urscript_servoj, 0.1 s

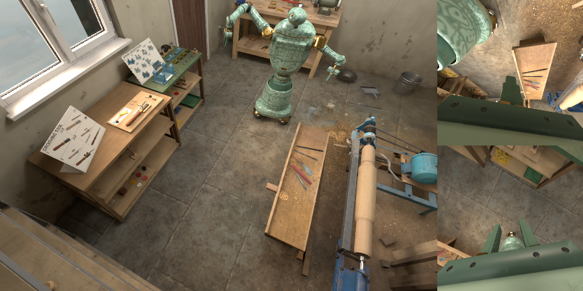R joints 54 133 -48 111 136 -87 69, 279 -606 1042, 12 -17 -98, -81 -59 1, 39. L joints -52 0 67 120 117 -98 -57, 67 456 747, 45 -25 -86, 51 86 1, 0. Torso joints 238. Base. Camera 2200 38 2059, -57 -21 -80, -35 94 0
servoj([0.9507, 2.3194, -0.8448, 1.9433, 2.3734, -1.5145, 1.2015]) # right
rq_move(165) # right
servoj([-0.9001, -0.0069, 1.1612, 2.1015, 2.0358, -1.7150, -1.0004]) # left
rq_move(255) # left
set_torso([0.238])
set_base([0.000, 0.000, 0.0000])

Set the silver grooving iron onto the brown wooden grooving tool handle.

servoj([0.9490, 2.3189, -0.8431, 1.9433, 2.3735, -1.5149, 1.2028]) # right
servoj([-0.8997, -0.0061, 1.1608, 2.1013, 2.0352, -1.7150, -0.9994]) # left
set_base([0.025, -0.004, -0.0136])
